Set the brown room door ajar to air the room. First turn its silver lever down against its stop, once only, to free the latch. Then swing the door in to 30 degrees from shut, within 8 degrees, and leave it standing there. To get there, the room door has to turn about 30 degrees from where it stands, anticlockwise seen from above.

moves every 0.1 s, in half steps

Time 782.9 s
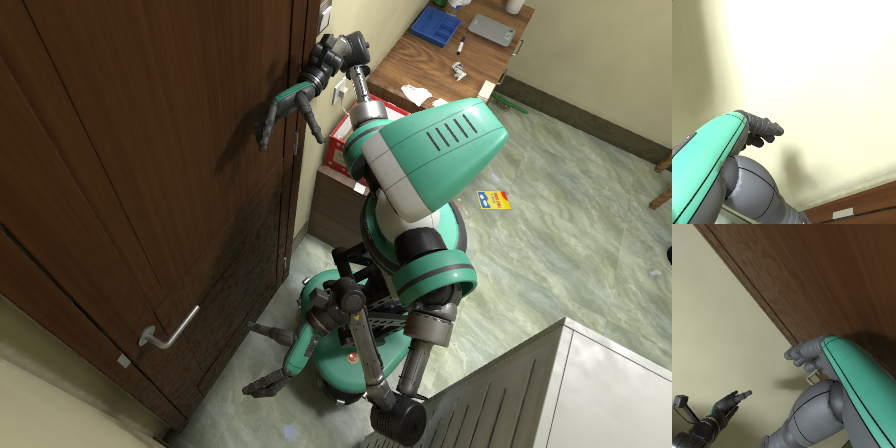C557 R503675407520530407402498479096t515488623i521606624m504606625r487607622l472604602e541707525 L491718307409542502493481598096t515512623i521394624m504394625r487393622l472396602e571754288

Lr500501500
R504496499503502498500 L495500503495504496500t500494501i500506501m500506500r500506500l500504502e504490495
R509488499507506496500 L488502511489512491500t500489501i500511501m500512500r500512500l500509504e508476490
R518480498512510492500 L479502516483518485500t500488501i500512501m500512500r500512500e503472491
R522476497512512489500 L473506521481522482500t500487500i500512500m500512500r500512500e493478497
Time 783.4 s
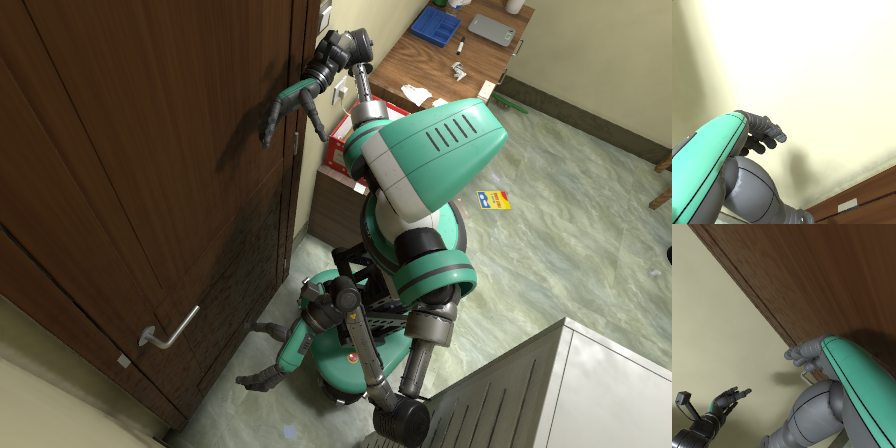C557 R505673407517535408401503484096t515488623i521606624m504606625r487607622l472604602e543703524 L488718309413549506500489599079t515500624i521407626m504406625r488406622l472404606e571751286

R527474497513514487500 L471506524477524479500t500488500i500511500m500512500r500512500l501506503
R528472498513516484500 L468510528476526478500t500488500i500511500m500512500r500512500l501510503
R530470502512518482500 L467510529474528479500t500487500i500511500m500512500r500512500l501513502
R531468503509518482500 L467512529475526481500t500495500i500502500m500501500r500505500l500509501
R534468504507516481500 L470514530473526482500t501481497i500509499m500504499r500504500l500507500
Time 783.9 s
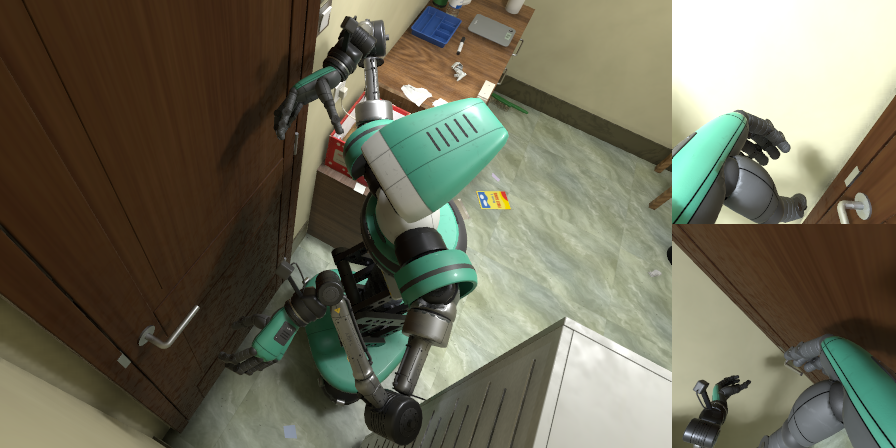C557 R511666407508542409402519499096t515488623i521606624m504606625r487607622l472604602e551691519 L480722317426566511522508597049t515484624i521420626m504419625r488421622l473418609e566747288

R534468504506516479500 L472516531473526482500t500499500i500504500m500504500r500503500l500503500
R533468507503514479500 L474516529473526484500t499500500m500505500l500504500
R533468509499512477500 L473518528473528484500t500498500i500503500m500501500
R532470512495508474500 L474520527472528487500t500502500i500500499m500501500
R531470513493506476500 L477522527472528490500i500499500
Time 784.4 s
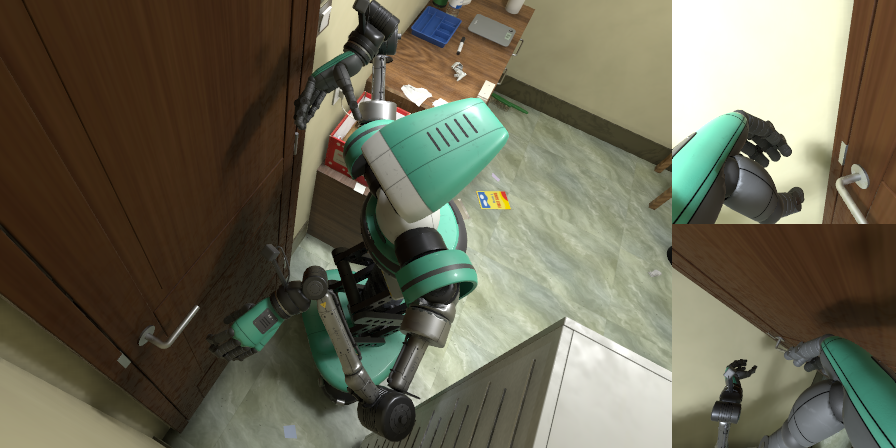C557 R519658409507540409408538510096t515488623i521606624m504606625r487607622l472604602e557684515 L474727324438578510546526585039t515479624i521426625m504424625r488424622l473422609e562746289

R531470513493506476500 L479524526472528490500i500498500
R529470512492506474500 L481524525472530490500
R529472512492504474500 L481524525473530492500
R527474511492502474500 L482524524472528494500
R527474511492502477500 L482524524472528494500
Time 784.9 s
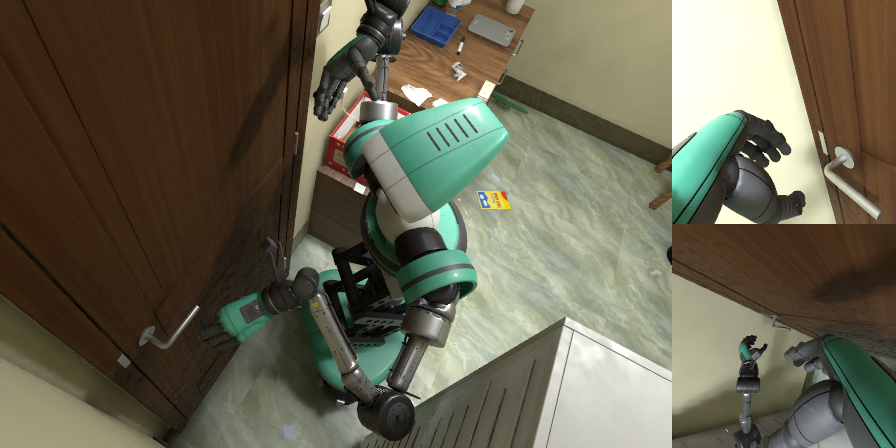C557 R527651412511532406419558510096t515488623i521606624m504606625r487607622l472604602e559681513 L469734330446584503567540562042t515482624i521425625m504425625r488424622l473422609e562747289

R526474509492504477500 L483526526469528494500
R524476508494504477500 L483526526471528496500
R521478506496504479500 L485526524471530496500
R518480502498504482500 L484528523471530496500
R514482500500506486500 L484528523471528496500
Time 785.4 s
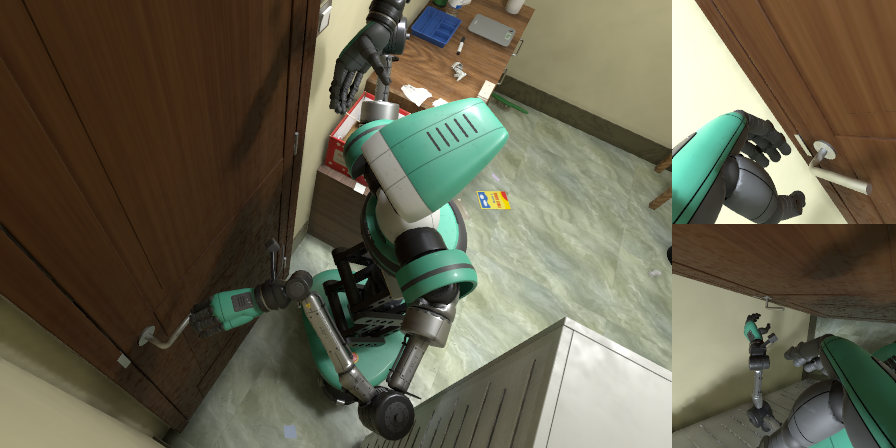C557 R532645414512526404431572511096t515488623i521606624m504606625r487607622l472604602e561679510 L465741335450587494581549531042t515482624i521425625m504425625r488424622l473422609e562748289

R511488498502506492500 L486528526469526497500
L488526525470526498500
L488528525468528499500
R501500502500500500500 L487528523468526499500
L488526522468526499500
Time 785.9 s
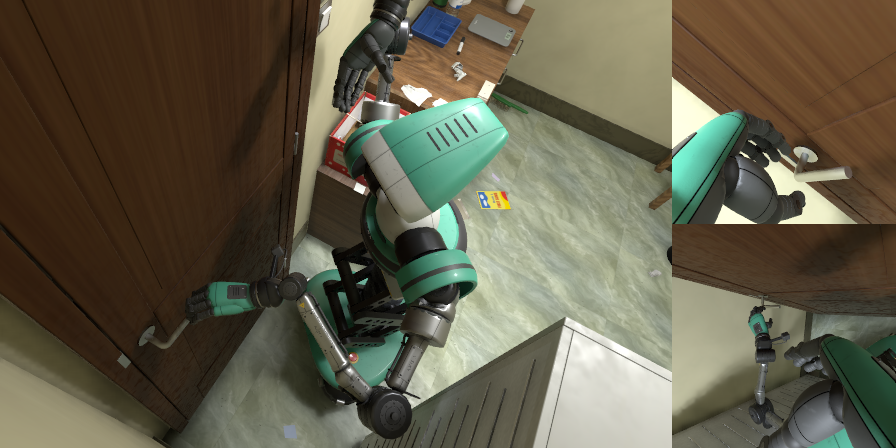C557 R533644414510526404433573513096t515488623i521606624m504606625r487607622l472604602e562677508 L461748341449584481586551498042t515482624i521425625m504425625r488424622l473422609e562749290

R500500500 L488524522468526499500
L490524521467524501500
L490524521465524502500
L492522520465522502500
L493520519465522502500
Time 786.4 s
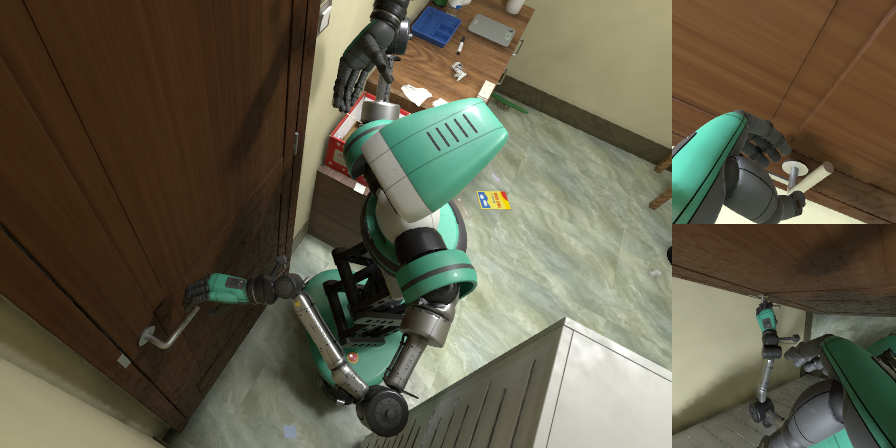C557 R533644414510526404433573513096t515488623i521606624m504606625r487607622l472604602e562677508 L458753346444576468582546466042t515482624i521425625m504425625r488424622l473422609e560749291

L497518517466520503500
L496514512469518504500
L498510508478512503500
hold
hold
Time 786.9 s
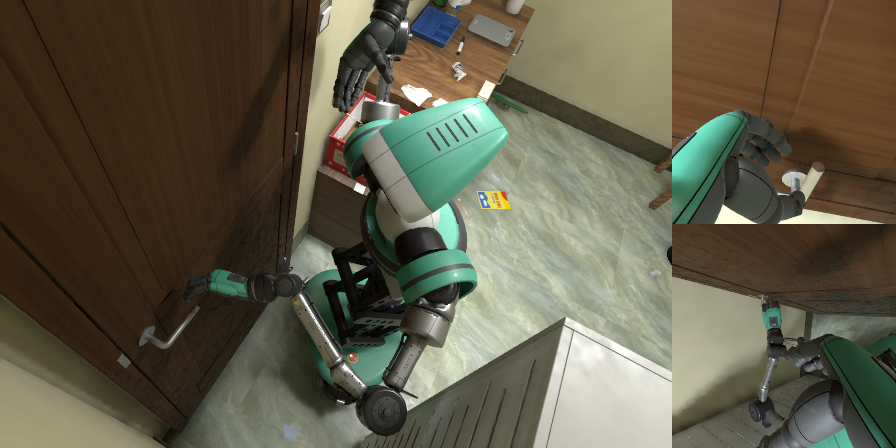C557 R533644414510526404433573513096t515488623i521606624m504606625r487607622l472604602e562677508 L458756348439568460577539449042t515482624i521425625m504425625r488424622l473422609e560749291

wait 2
L500500500e502492499
R498500501 Le502490499
Re498494508 L500500500e506488501
Re501492512 Le507488503
Re503486515 L500500500e509484503
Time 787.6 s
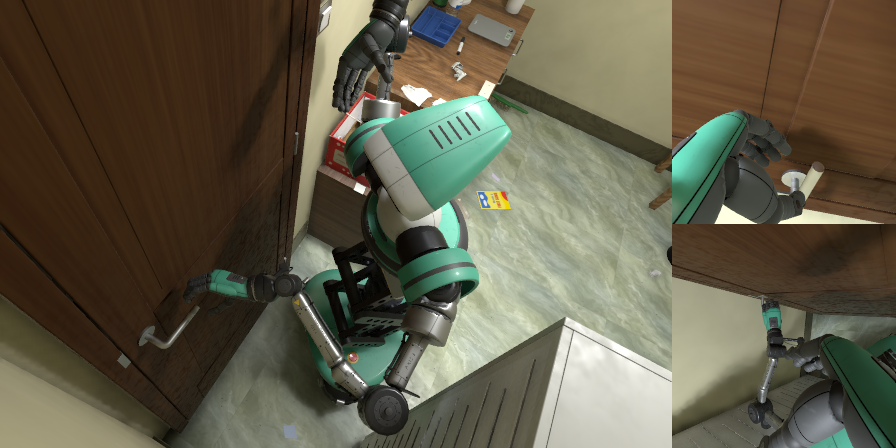C557 R533644414510526404433573513096t515488623i521606624m504606625r487607622l472604602e562676510 L458756348439568460577539449042t515482624i521425625m504425625r488424622l473422609e561746291

Re504486517 Le511482505
Re505482518 L500502500e511480505
Re506480520 Le512476507
Re507478522 Le513474506
Re506478523 Le514472507
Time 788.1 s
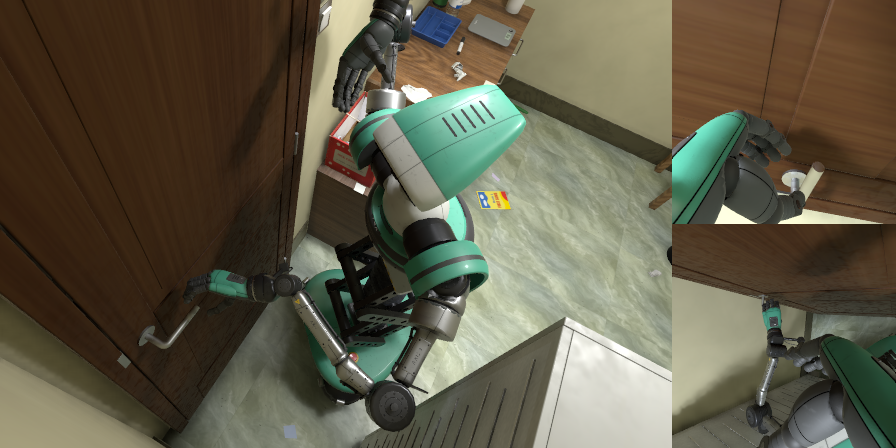C557 R533644414511526404433573512096t515488623i521606624m504606625r487607622l472604602e564672514 L457756348439568460577539449042t515482624i521425625m504425625r488424622l473422609e563741292

Re506476523 Le513472508
Re504476521 Le513470508
Re504476521 Le511472509
R497502499e503476519 Le511472509
R497500499e503476519 L500500500e511472509
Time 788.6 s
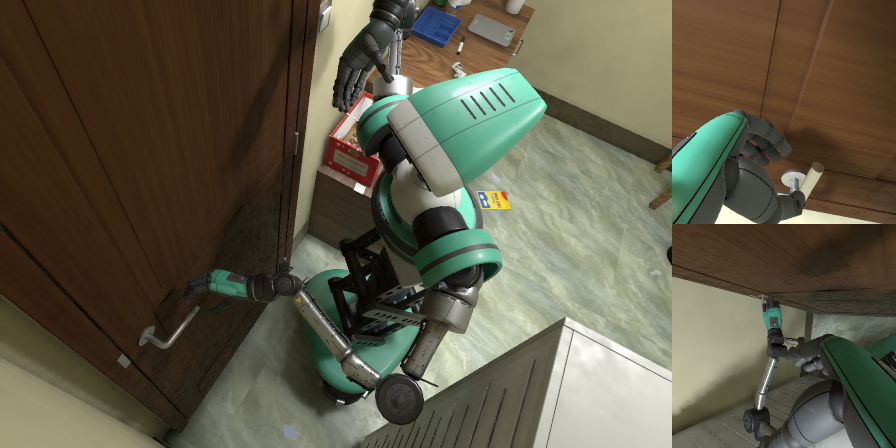C557 R533644414511526404433573512096t515488623i521606624m504606625r487607622l472604602e565666520 L458756348439568460577539449042t515482624i521425625m504425625r488424622l473422609e566734294

R498500501500502500500e501476519 Le511472509
Re501476519 Le509472511
Re499476517 Le509470511
Re499476517 Le508472512
Re497476517 L500500500e508472512
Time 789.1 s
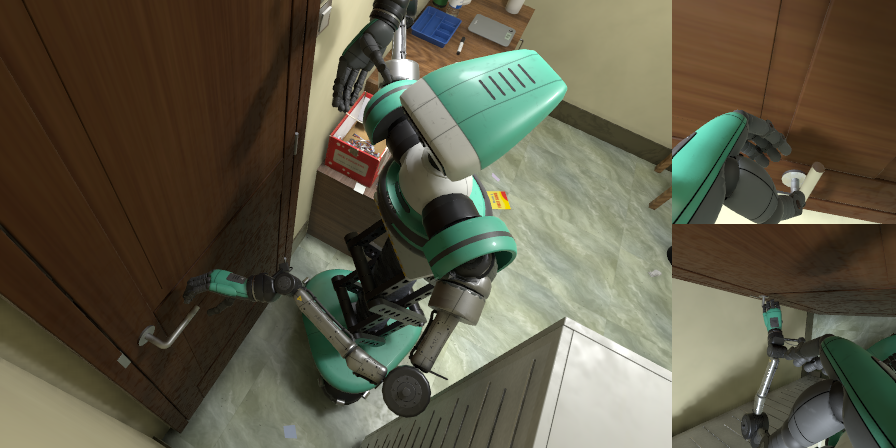C557 R533644414510526404433573512096t515488623i521606624m504606625r487607622l472604602e565660524 L458756348439568460577539449042t515482624i521425625m504425625r488424622l473422609e569727297

R498500501e496476515 Le508470512
Re496476515 L500498500e508470512
Re494478513 Le507472510
R500500500e495480511 Le504476509
Re494484509 Le503482508
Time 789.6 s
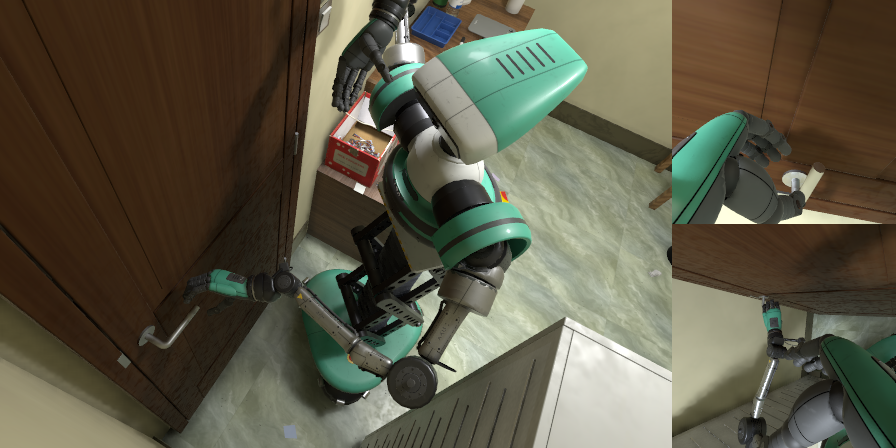C557 R533644414510526404433573512096t515488623i521606624m504606625r487607622l472604602e564655528 L458756348439568460577539449042t515482624i521425625m504425625r488424622l473422609e570719300

R500498500e494488506 Le503486508
Re496490505 Le503488505
L500498500
Re498494501 Le501492502
hold
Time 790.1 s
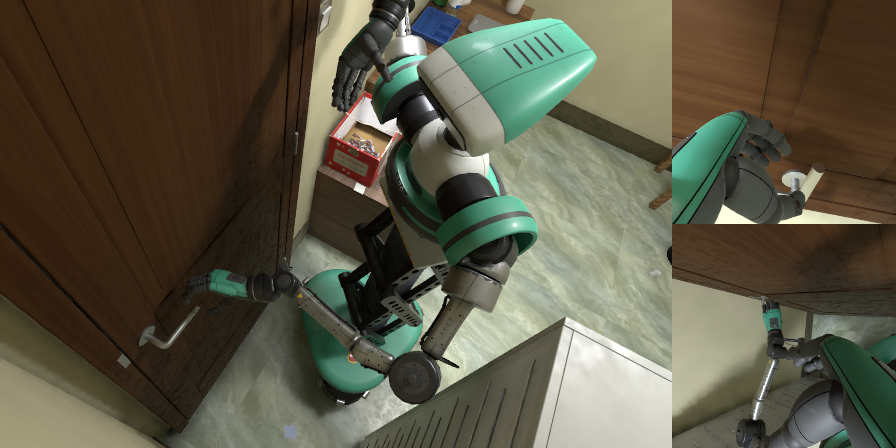C557 R533644414510526404433573512096t515488623i521606624m504606625r487607622l472604602e562653529 L458756348439568460577539449042t515482624i521425625m504425625r488424622l473422609e571717301

hold
hold
hold
hold
hold
L499498496506500498500
